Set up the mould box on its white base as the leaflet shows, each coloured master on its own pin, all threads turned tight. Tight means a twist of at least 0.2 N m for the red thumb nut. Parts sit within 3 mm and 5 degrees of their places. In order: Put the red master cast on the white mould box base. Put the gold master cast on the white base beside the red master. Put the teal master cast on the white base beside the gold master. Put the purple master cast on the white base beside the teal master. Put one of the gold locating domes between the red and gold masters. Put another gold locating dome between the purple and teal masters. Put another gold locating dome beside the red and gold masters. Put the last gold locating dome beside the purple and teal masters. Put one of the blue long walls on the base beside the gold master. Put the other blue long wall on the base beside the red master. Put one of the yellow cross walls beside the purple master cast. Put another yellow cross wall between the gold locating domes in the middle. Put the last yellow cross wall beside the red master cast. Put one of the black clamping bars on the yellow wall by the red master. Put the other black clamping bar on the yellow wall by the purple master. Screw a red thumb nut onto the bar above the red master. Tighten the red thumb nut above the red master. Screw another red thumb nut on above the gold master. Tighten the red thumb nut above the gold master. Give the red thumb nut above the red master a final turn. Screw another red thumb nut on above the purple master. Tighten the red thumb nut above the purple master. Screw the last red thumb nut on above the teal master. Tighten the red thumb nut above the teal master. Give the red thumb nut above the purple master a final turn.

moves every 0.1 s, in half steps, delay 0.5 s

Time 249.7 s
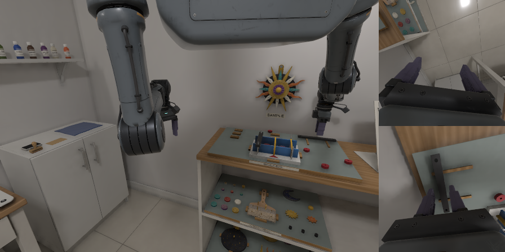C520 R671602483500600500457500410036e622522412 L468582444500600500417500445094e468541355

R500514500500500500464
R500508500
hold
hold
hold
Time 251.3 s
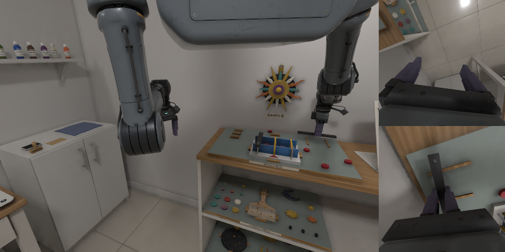C520 R668601482500600500445501417019e619525410 L468582444500600500417500445094e468541355

R410500440498560501500
R410500440500560500500
R410498440500560500500
R410500440498560501500
R414500445498556501500
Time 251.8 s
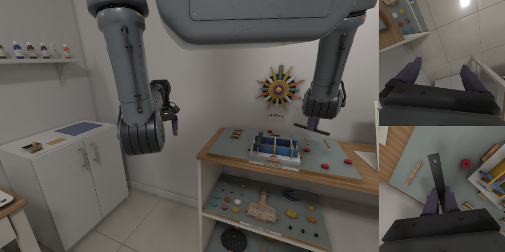C520 R648590469500600500407500464019e598538393 L468582444500600500417500445094e468541355

R433500456500542500500e484496439
R457500472500528500500e489496462
R480498486499516503500e495498484
hold
R500500500500500500500
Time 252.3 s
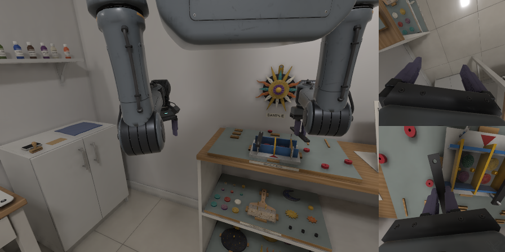C520 R623590452501600500402501521019e587542370 L468582444500600500417500445094e468541355

hold
hold
R503508501
R503516501500498500500
R502520499
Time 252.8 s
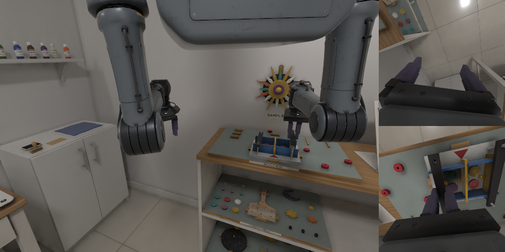C520 R613590445500600500410500545019e585541360 L468582444500600500417500445094e468541355

R499522498
R500526500
R500528500
R500518500
R500506500
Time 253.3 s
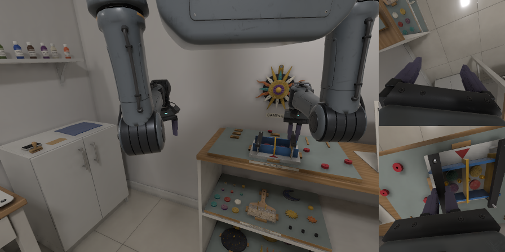C520 R613592445500600500410500544019e585541360 L468582444500600500417500445094e468541355

hold
hold
R500500500
hold
hold
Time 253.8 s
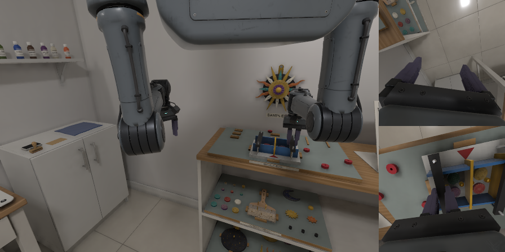C520 R613597445500600500410500544019e583541360 L468582444500600500417500445094e468541355

hold
R500500500500500500510
R500500500500500500509
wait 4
R500496500
R500488500
R506478501500492500500
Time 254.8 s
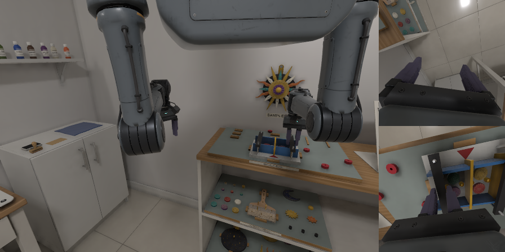C520 R613597445500600500410500544029e583541361 L468582444500600500417500445094e468541355

R518474506500464500500
R532478511500438500514
R544490515500426500500
R551500518500424500500
R550508516500422500500
R547516516500420500500
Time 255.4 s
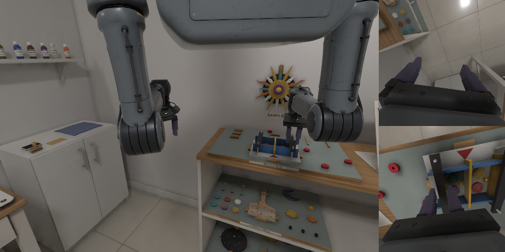C520 R613595445500600500409500541028e584541360 L468582444500600500417500445094e468541355

R544522515500420500500
R539526514502422499500
R535532511502426499500
R529534508500434500500
R520526506500452500500
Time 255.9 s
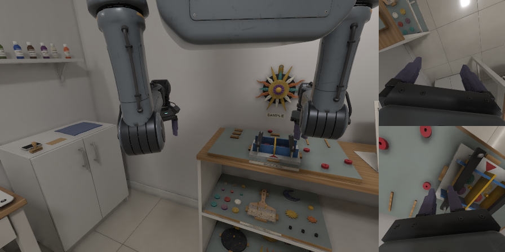C520 R625593449500600500403500474037e583542369 L468582444500600500417500445094e468541355

R512516504500472500500
R504508500500488500500
R500502500
hold
hold
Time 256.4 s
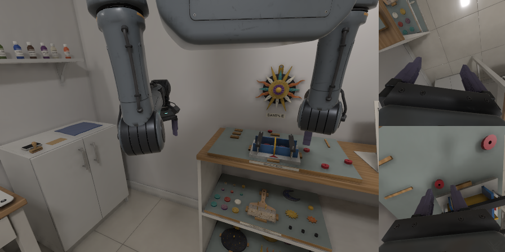C520 R636601452500600500445500417042e587542377 L468582444500600500417500445094e468541355

R499512498
R499524498
R499528498501500497500
R500526500
R500522500
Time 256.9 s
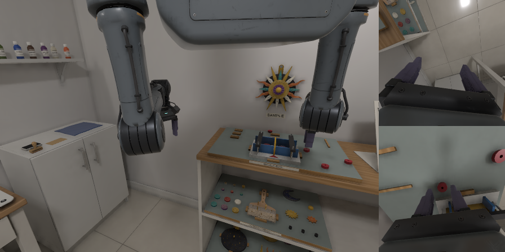C520 R637603453500600500456500410042e589542378 L468582444500600500417500445094e468541355

R498516501501500502460
R500508500501500502460
R500502500500500500460
hold
R500500500500500500468
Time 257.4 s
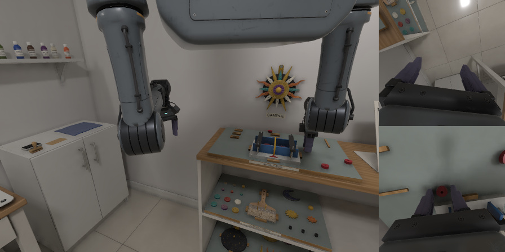C520 R637609453501600500456500410042e591542377 L468582444500600500417500445094e468541355

hold
R500498500
R497482502500494500500
R493464504500484500500
R483436510500462500500
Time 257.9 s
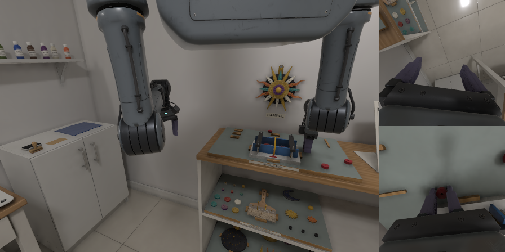C520 R637611453501600500456500410026e592542377 L468582444500600500417500445094e468541355

R472414515500440500500
R455416525498428501500
R438434536497422499500
R419462545497422499500
R408488549498426501500
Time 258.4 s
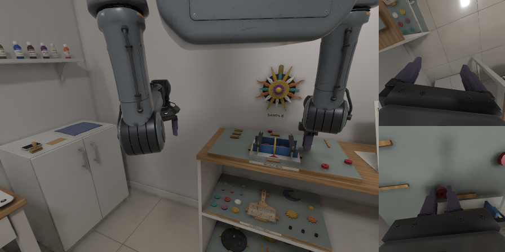C520 R636605453501600500465500406026e590542377 L468582444500600500417500445094e468541355

R405502551498430501500
R406504553500432500500
R410504553501434502500
R413506549501438502500
R431504537501452502500
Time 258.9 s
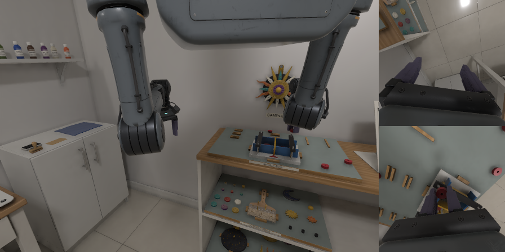C520 R619588463501600500534499406026e581541385 L468582444500600500417500445094e468541355

R458502523500468500500
R481500511498484501500
R495500503
hold
hold
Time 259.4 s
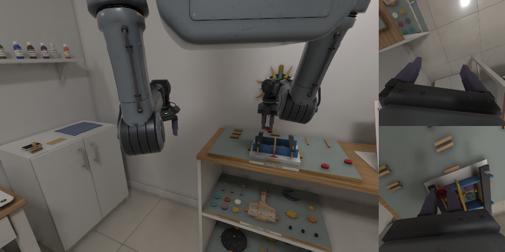C520 R593589478501600500585499447026e580539395 L468582444500600500417500445094e468541355

hold
hold
R500506500
R500512500501500502500
R500516500
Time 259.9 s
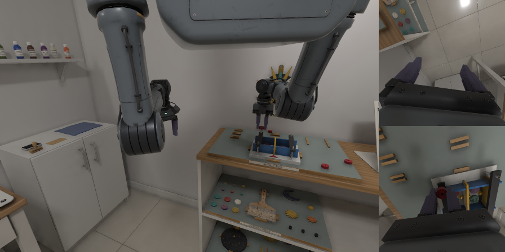C520 R590589479501600500588499453026e579538397 L468582444500600500417500445094e468541355

R500514500
R501512502
R501510502
R500506500
hold
hold
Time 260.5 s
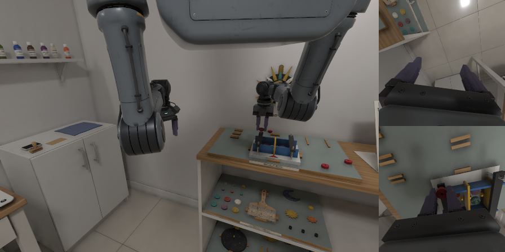C520 R590592479500600500588500453026e581538396 L468582444500600500417500445094e468541355

R500504500502546499500
R500504500502592499500
R500504500501608502500
R498504501501608502500
R498504501500608500500
R499504503500610500500
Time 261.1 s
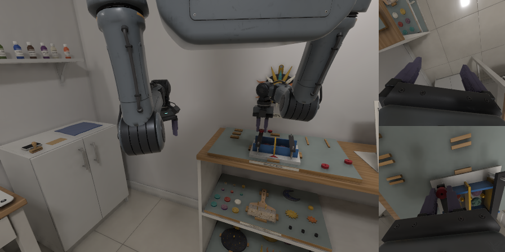C520 R590593479500600500588500453026e582538396 L468582444500600500417500445094e468541355

R499504503500610500500
R499504503500608500500
R499504503502608499500
R499504503502610499500
R499502503501610502500
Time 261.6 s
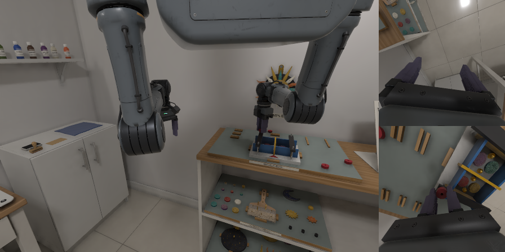C520 R590593479500600500512500401026e583540391 L468582444500600500417500445094e468541355

R499502503503608501500
R499502503502608499500
R501502502500610500500
R501502502501610502500
R501502502500608500500
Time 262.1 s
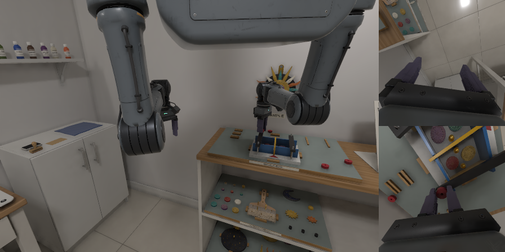C520 R590593479500600500420500439026e585540389 L468582444500600500417500445094e468541355

R501502502500608500500
R501502502502610499500
R501502502500610500500
R501502502501608502500
R501502502500608500500e502492527
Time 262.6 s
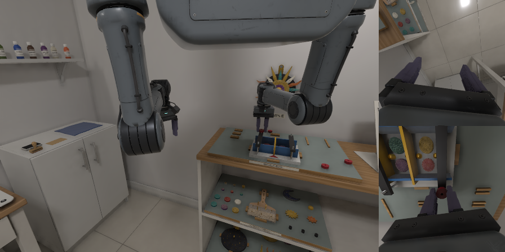C520 R590594479500600500407500538026e587540390 L468582444500600500417500445094e468541355

R500502500500610500500
R500502500502610499500
R500502500500608500500e497496514
R500502500500608500500e495500503
R500502500500604500510e497500502
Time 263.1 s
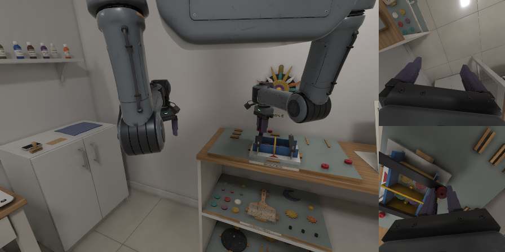C520 R591594479500600500485500599026e589539394 L468582444500600500417500445094e468541355

R500502500500580500509
R500502500500550500500e497500499
R500502500500524500500
hold
hold
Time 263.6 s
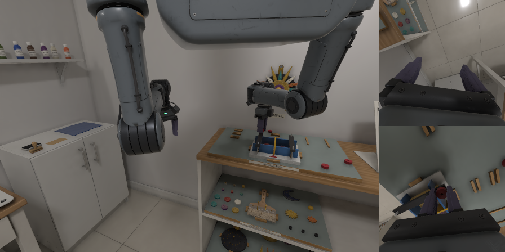C520 R591594479500600500577500563026e589537399 L468582444500600500417500445094e468541355

hold
hold
hold
R500500500500454500500
R500500500500408500500
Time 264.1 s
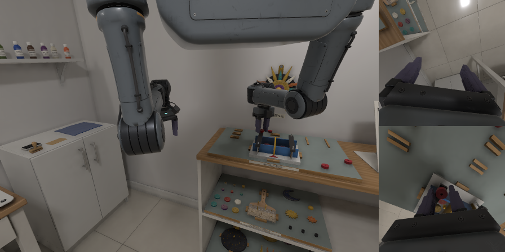C520 R591594479500600500597500526035e589537399 L468582444500600500417500445094e468541355

R500500500500394500500
R500500500500394500500
R500500500500394500500
R500500500501394502500
R500500500501394502500
R500500500500394500500
R500500500500392500500
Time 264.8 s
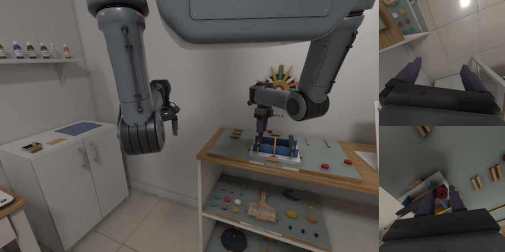C520 R591594479500600500568500573035e589538396 L468582444500600500417500445094e468541355

R500500500500392500500
R500500500500394500500
R500500500500394500500
R500500500501394502500
R500500500501394502500
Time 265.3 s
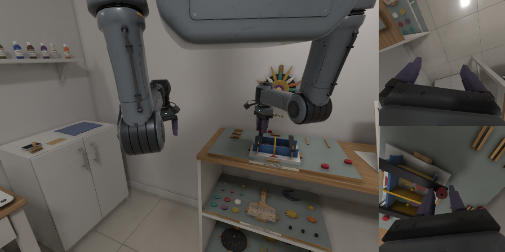C520 R590594479500600500472500596035e587540391 L468582444500600500417500445094e468541355

R500500500500394500500
R500500500500394500500
R500500500500392500500
R500500500500394500500
R501500502500394500500
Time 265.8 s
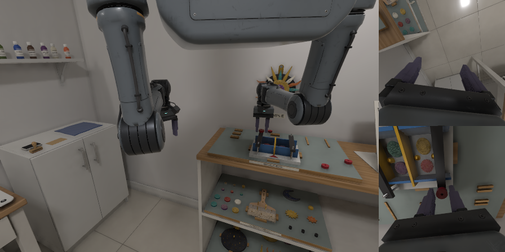C520 R590594479500600500403500525035e585540389 L468582444500600500417500445094e468541355

R501500502500394500500
R500500500500394500500
R500500500500394500500
R500500500500392500500
R500500500500392500500
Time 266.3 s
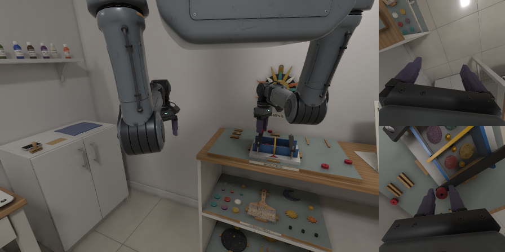C520 R590594479500600500429500429035e584540390 L468582444500600500417500445094e468541355

R500500500499394498500
R500500500500400500465
R500500500500424500500
R498500501500454500500e498500501
R500500500500478500500
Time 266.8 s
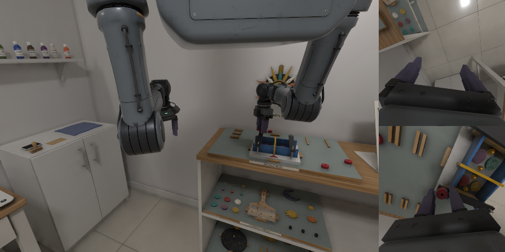C520 R591594479500600500525500403035e583538395 L468582444500600500417500445094e468541355

hold
R499500498
hold
hold
hold
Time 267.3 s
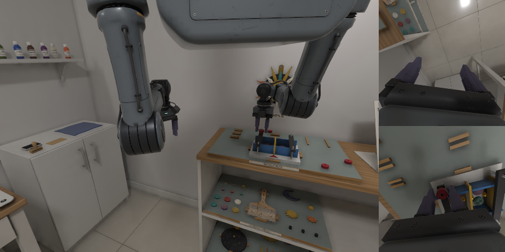C520 R591594480500600500587500451029e583537400 L468582444500600500417500445094e468541355

R499500498500548500500
R499500498500594500500
R499500498500606500500
R499500498501608502500
R497500499501610502500
R497500499500610500500
R498500501501610502500
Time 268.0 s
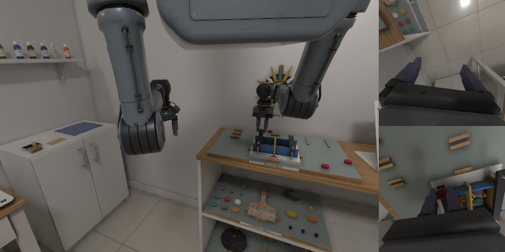C520 R591594480500600500581500441025e583538398 L468582444500600500417500445094e468541355

R498500501501610502500
R498500501500608500500
R498500501501608502500
R499500503501610502500
R499500503500610500500
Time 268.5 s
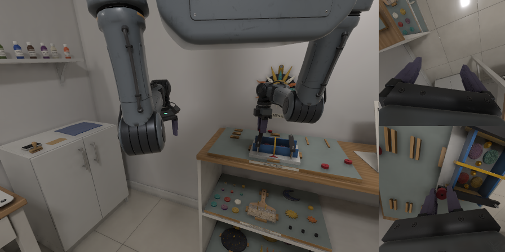C520 R591594479501600500491500400025e584539392 L468582444500600500417500445094e468541355

R499500503500610500500
R499500503500610500500
R500500504502610499500
R500500504502610499500
R502500503502610499500
